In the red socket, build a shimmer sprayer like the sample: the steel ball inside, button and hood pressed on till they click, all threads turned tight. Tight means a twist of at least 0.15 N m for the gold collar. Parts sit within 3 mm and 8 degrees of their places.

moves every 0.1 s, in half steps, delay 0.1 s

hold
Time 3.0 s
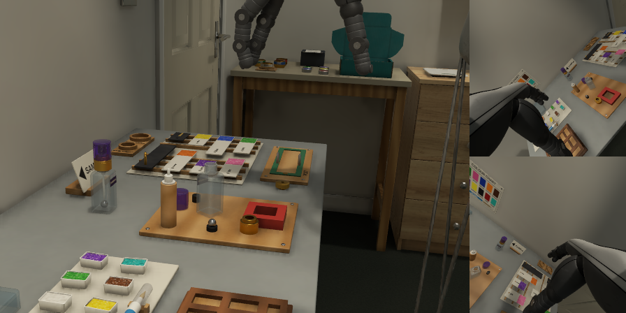C516 R506490469500600500405500531096t515488623i521606624m504606625e566451525 L517511381500600500595500469096t515512623i524395624m506394625e588494329

hold
Li501500500
Li502500500m501500500
Lm502500500
Li502500500
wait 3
L500502502500498500500i500502501
L495510513500492500500t500495501i500509501m500506500
L487520528500482500500t500489501i500514501m500512500
L475534549500468500500t500488501i500512500m500512500
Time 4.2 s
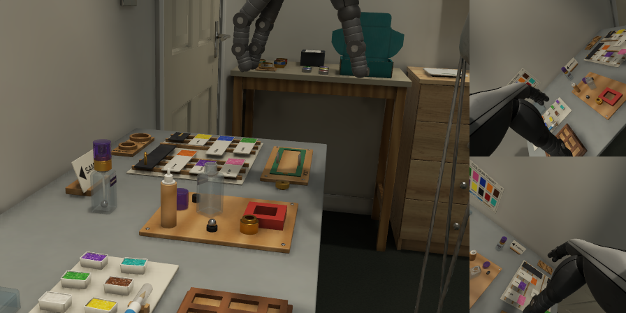C516 R506490469500600500405500531096t515488623i521606624m504606625e566451525 L515514384500600500597500475091t515507624i524404626m506399625e587496333

L466548568500456500500t500487500i500510499m500512500
L460556583500448500500t500488500i500511500m500512500
L458562591500444500500t500488500i500505500m500512500
L457564594500442500500t500494500i500506500m500505500e456518615
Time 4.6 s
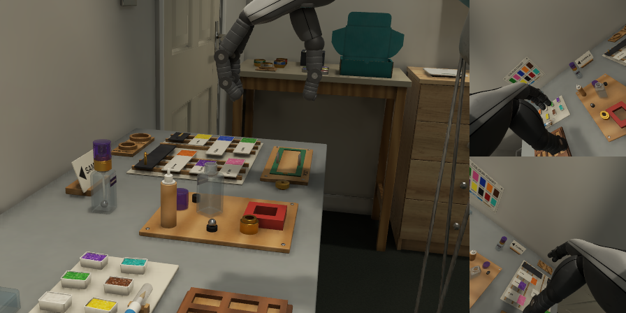C516 R506490469500600500405500531096t515488623i521606624m504606625e566451525 L508525400501600500599499510061t515492624i524416625m506415625e581505356

L457564594500440502500t500496500m500505500e439502596
L455562590500440502500t500497500i500502500m500502500e440492605
L455562590500442502500t501484499i499507500m500508499e453484622
L458562591500444500500t500499500i500501500m500501500e444470616
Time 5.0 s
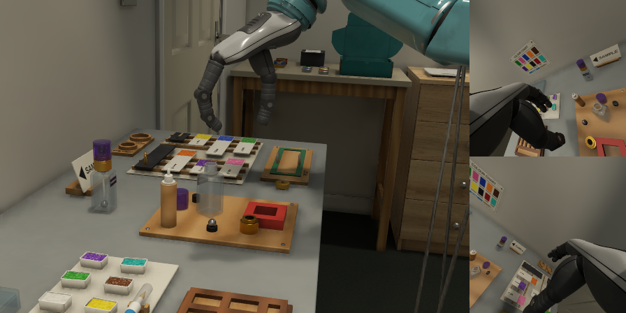C516 R506490469500600500405500531096t515488623i521606624m504606625e566451525 L498538419500600500586500550051t515485624i524420625m506420625e570504379

L464562586500448500500t500501500e429456600
L469554564500456502500e435452576
L477544544501468502500e452458558
L488530522502482500500e471472532
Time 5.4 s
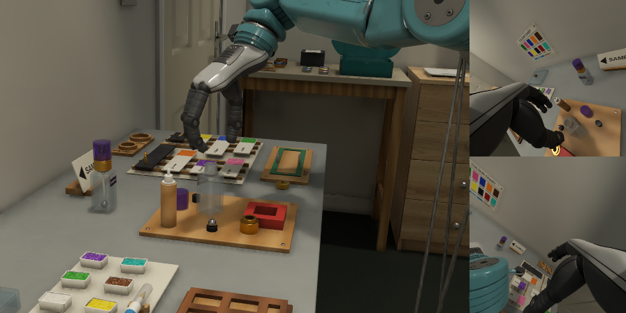C516 R506490469500600500405500531096t515488623i521606624m504606625e566451525 L492549433500600499567501575051t515486624i524420625m506419625e557495397

L498518510e483486510
Le490496498
L500504500
hold
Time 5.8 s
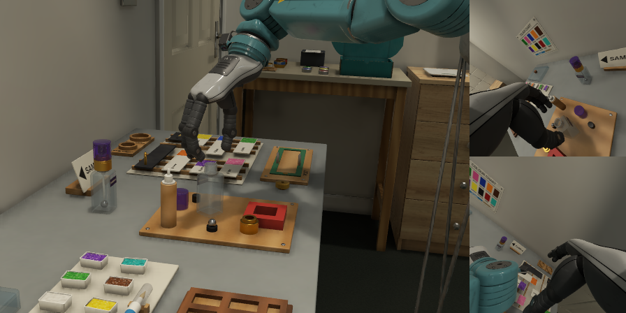C516 R506490469500600500405500531096t515488623i521606624m504606625e566451525 L491551434500600500564500577051t515486624i524420625m506419625e555493398

hold
hold
L500520498e491498496
L500538498500502500500e487494495
L500552498e485490502
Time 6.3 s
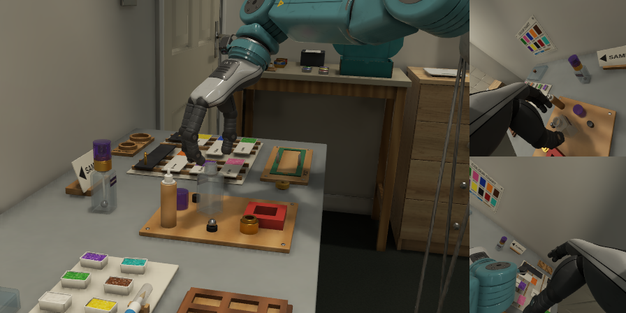C516 R506490469500600500405500531096t515488623i521606624m504606625e566451525 L491554434500600500565500576051t515486624i524420625m506419625e554493398

L500552502e487486511
L500540502e491488512
L500522500e492492506
Le494496499
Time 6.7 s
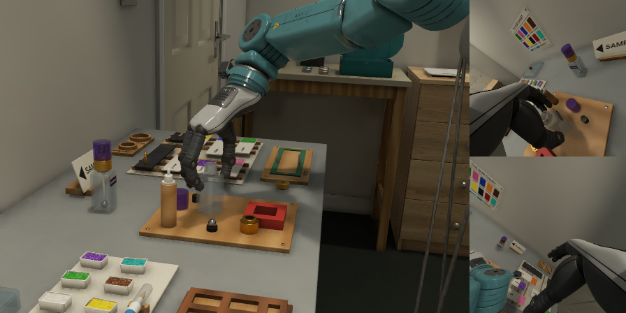C516 R506490469500600500405500531096t515488623i521606624m504606625e566451525 L491563435500600500565500576051t515486624i524420625m506419625e551490400

hold
L500500500
hold
L500502500e492496498
hold
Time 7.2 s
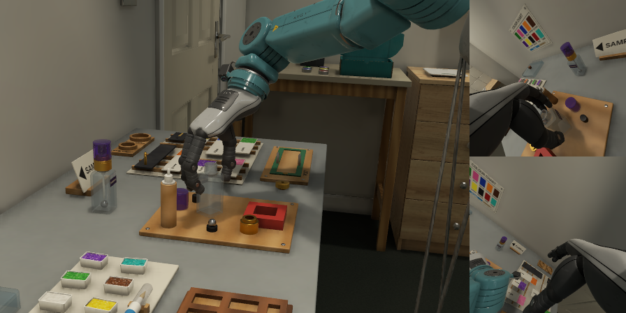C516 R506490469500600500405500531096t515488623i521606624m504606625e566451525 L492563434500600500565500576051t515486624i524420625m506419625e550490399

hold
hold
L500498502500502500500t500497500i500503500m500503500
Lt500495500i500505500m500505500
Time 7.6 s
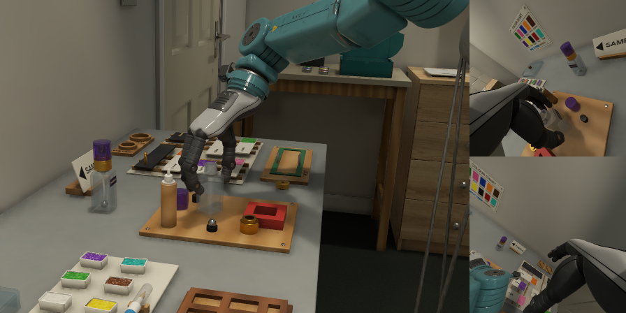C516 R506490469500600500405500531096t515488623i521606624m504606625e566451525 L491564434500600500565500576051t515486624i524420625m506419625e550489399

L500500500
Lt500496500i500505500m500505500
Lt500496500i500505500m501505500
Lt500496500i500505500m501505500
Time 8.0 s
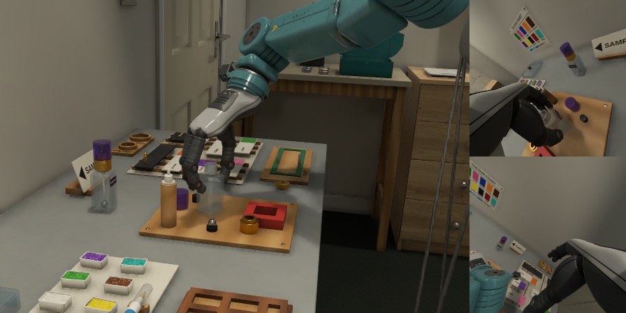C516 R506490469500600500405500531096t515488623i521606624m504606625e566451525 L491563434500600500566500575040t515481624i524426625m506425625e550490399

Lt500496500i500505500m500505500
Lt500496500i500505500m500505500
Lt500496500i500505500m500505500
Lt499496500i500505500m500505500
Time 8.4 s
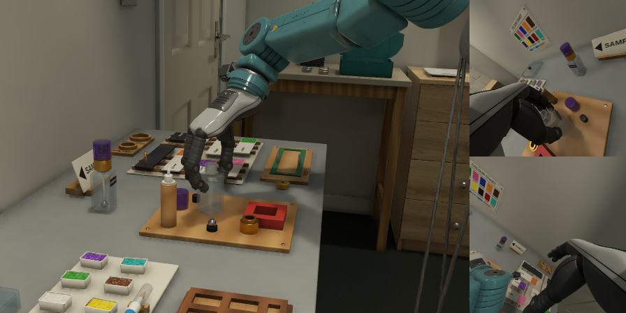C516 R506490469500600500405500531096t515488623i521606624m504606625e566451525 L491563434500600500566500575031t516477624i524431625m506431625e550490399

Lt500497499i500501499m500501499
Lt500489498i499504499m500504498
L500492500t502482495i499507498m499507497e492500490
L505480497502496500500t502480495i499509498m499509497e490502481
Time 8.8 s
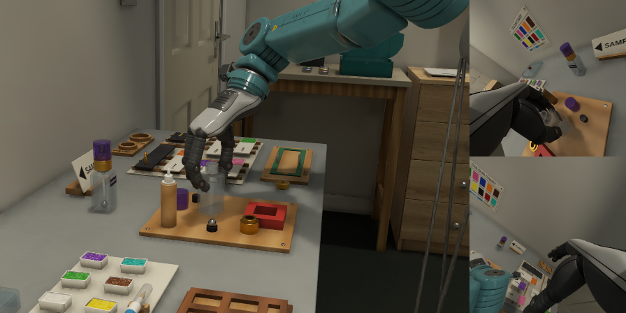C516 R506490469500600500405500531096t515488623i521606624m504606625e566451525 L491563434500600500566500575028t515476624i524433625m507433625e549490398

L521472491504484501500t502480495i499510498m499510497e492508467
L540470488505474503500e501514463
L551474484507466504500
L556476483509462504500i499510497
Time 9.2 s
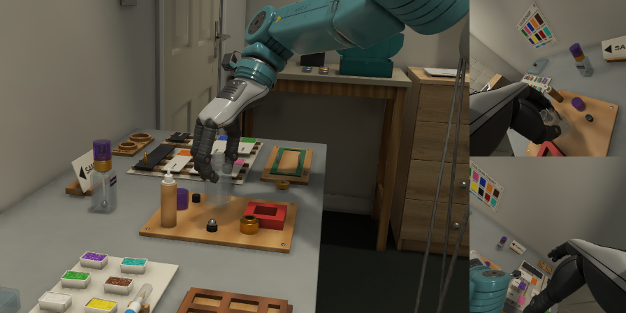C516 R506490469500600500405500531096t515488623i521606624m504606625e566451525 L497558433498600503556499583026t516475624i524433626m506433625e549492391

L556480483510462502500
L554484483508462502500
L551490484508464502500
L547494487508470502500
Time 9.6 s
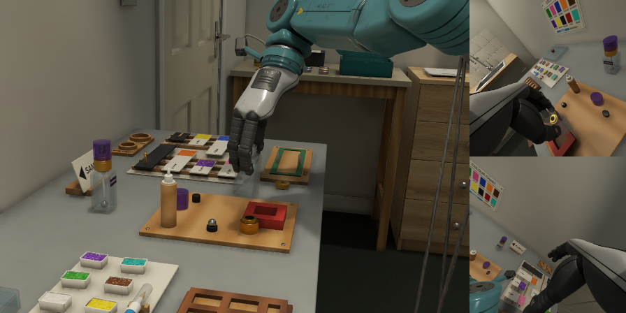C516 R506490469500600500405500531096t515488623i521606624m504606625e566451525 L507554430494600508534494594026t515475624i524433625m506433625e554496387

L531500491504480499500
L516506496502490499500
hold
hold
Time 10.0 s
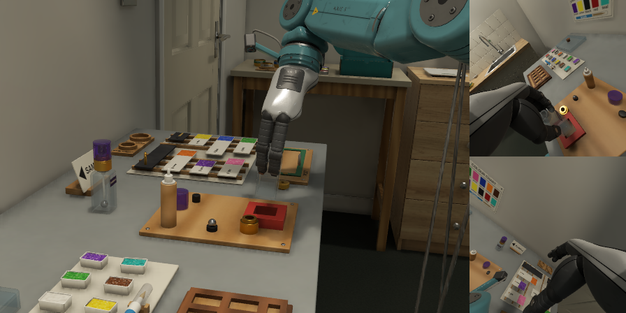C516 R506490469500600500405500531096t515488623i521606624m504606625e566451525 L514554428492599511519490598026t515475624i524433625m506433625e559499386

hold
L500500500
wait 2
L500508498501498502500
L499516496503498505500
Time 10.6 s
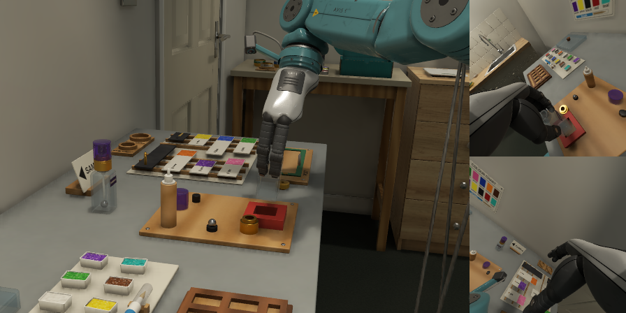C516 R506490469500600500405500531096t515488623i521606624m504606625e566451525 L514555428492599512519490598026t515475624i524433625m506433625e559499386

L499520496
L500520498
L502516500
L500512500
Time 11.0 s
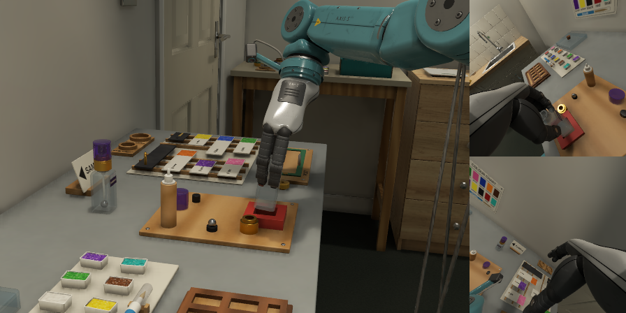C516 R506490469500600500405500531096t515488623i521606624m504606625e566451525 L514559427490599512519490598026t515475624i524433625m506433625e561500385

L503506497
L503502495
L500504500491500494500
L494506509483500487500
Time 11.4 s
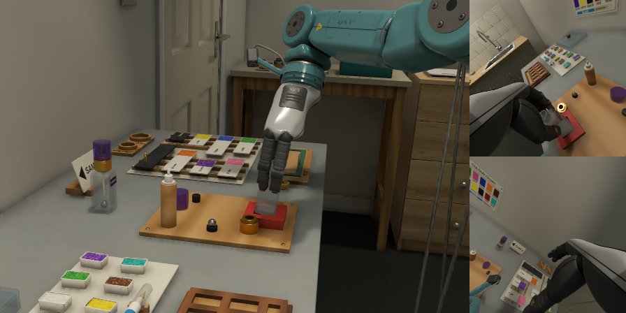C516 R506490469500600500405500531096t515488623i521606624m504606625e566451525 L514560427492599510519491598026t516475624i524433625m506433625e560500386

L490510514481500487500e470470554
L493514511484500490500e472472545
L494514507e481482526
L498512501e489490512
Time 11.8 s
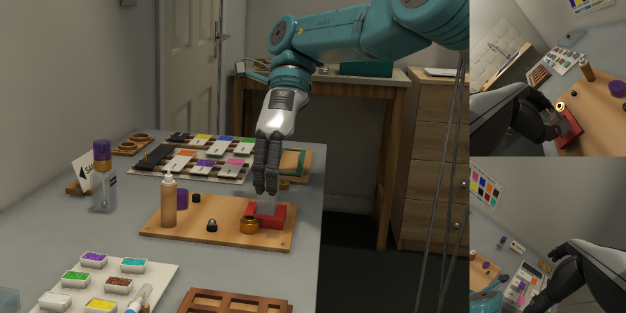C516 R506490469500600500405500531096t515488623i521606624m504606625e566451525 L513562429499600500518501598026t516475624i524433625m506433625e556495394

L500508502e493494502
L500504500e494496499
hold
hold
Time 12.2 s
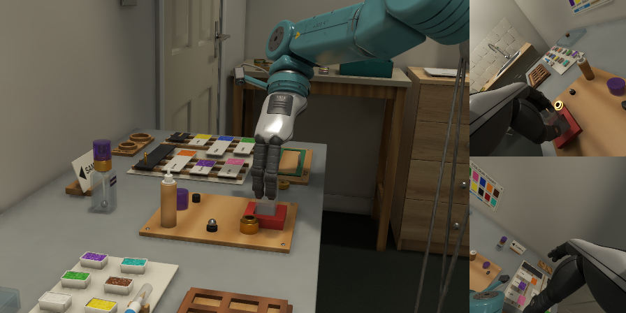C516 R506490469500600500405500531096t515488623i521606624m504606625e566451525 L513563429499600500518501598026t516475624i524433625m506433625e554494396

hold
L500500500500502500500t500490498i499505499m500505499
Lt500499500i500501500m500501500
Lt500501500i500499500m500499500
Lt500501500i500498500m500498500e492496498
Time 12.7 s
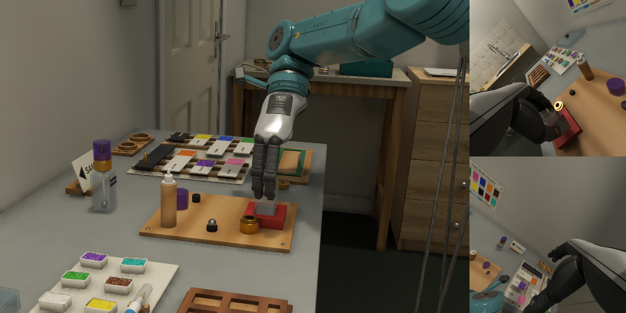C516 R506490469500600500405500531096t515488623i521606624m504606625e566451525 L512563429499600500519501598028t515476625i524433626m506433626e554494395

Lt500502500i500498500m500498500
Lt500502500i500497500m500497500
Lt500508500i500492500m500492500
Lt500507500i500492500m500492500
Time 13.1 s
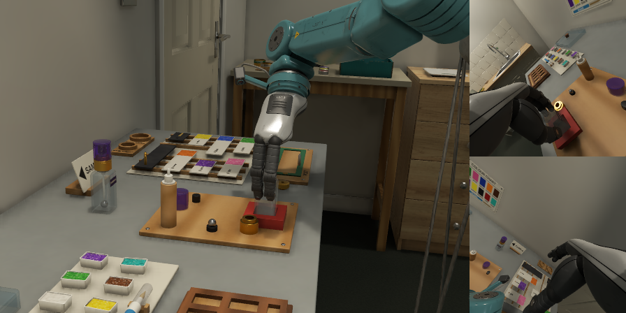C516 R506490469500600500405500531096t515488623i521606624m504606625e566451525 L512563429499600500519501598033t515478625i524430626m506430626e553493395

L500492500t500505500
L500480500
L500462500e488500482
L498444501500502500500e468488473
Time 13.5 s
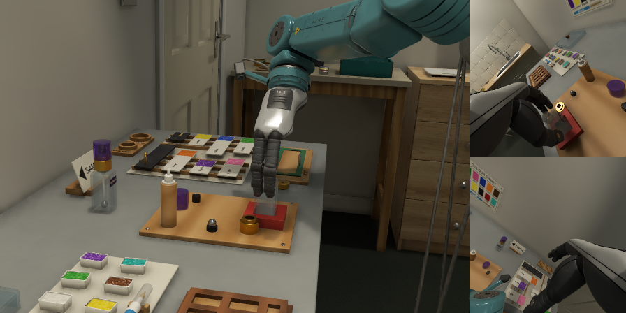C516 R506490469500600500405500531096t515488623i521606624m504606625e566451525 L513559429499600500519501598046t515484625i524423626m506423626e552493393

L492440500500510500500e431462462
L482450491500520498500e422450458
L465476477499538498500e440460452
L449498473499556498500e460474445
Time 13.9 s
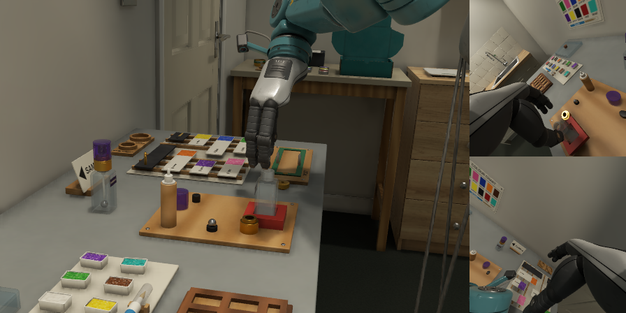C516 R506490469500600500405500531096t515488623i521606624m504606625e566451525 L509550427498600500533501594046t515484625i524423626m506422626e539486384

L440514468499568498500e469480436
L438526468500570498500e475480436
L443546471500564498500
L454562478500552500500
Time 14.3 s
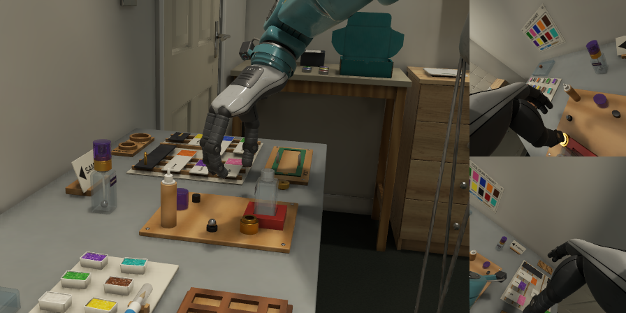C516 R506489469500600500405500531096t515488623i521606624m504606625e566451525 L498554421500600500569500572047t515484625i524423626m506422626e535483375

L472564487502532500500
L487552493502514500500
L496532499
L498516500
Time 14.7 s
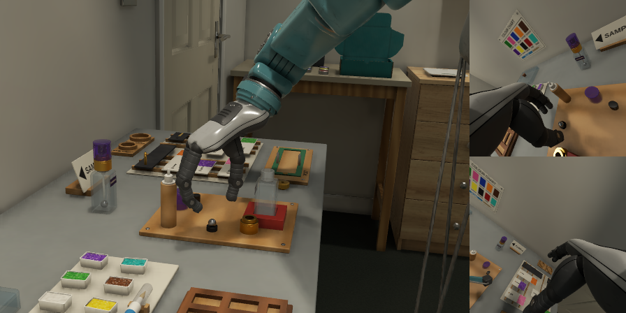C516 R506490469500600500405500531096t515488623i521606624m504606625e566451525 L493566419500600500583500556047t515484625i524423626m506422626e536484372

L500508500500500500500
hold
hold
hold
L502512500t500492500i500505500m500506500
